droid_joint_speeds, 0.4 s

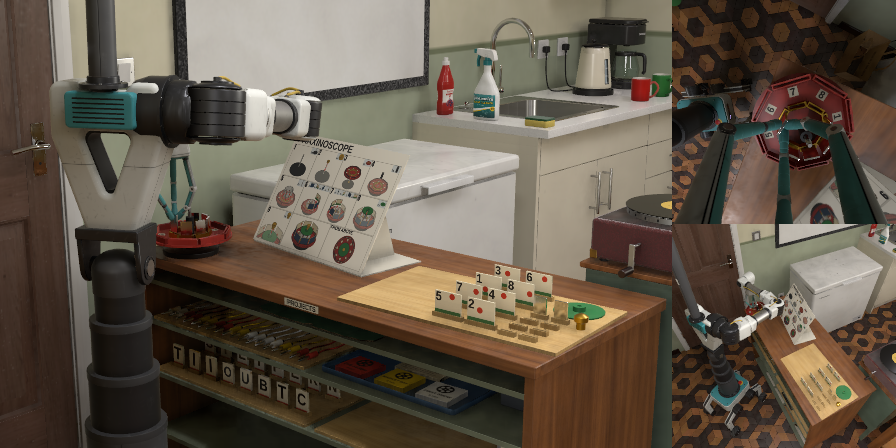R joints 82 12 -85 98 81 -94 121, 535 100 920, -1 1 -100, 81 -58 -1, 0, tips 0 -9 199, 5 2 198, -4 2 199. Torso joints 364. Base. Camera -1827 -902 1543, 94 24 -25, 24 -97 0

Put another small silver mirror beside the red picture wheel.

[-0.03, 0.00, -0.02, 0.00, -0.03, 0.03, 0.00, 0.98, 0.000, 0.000, 0.000, 0.000, 0.000, 0.000, 0.000, 0.000, 0.000, 0.000, 0.000, 0.000, 0.000]
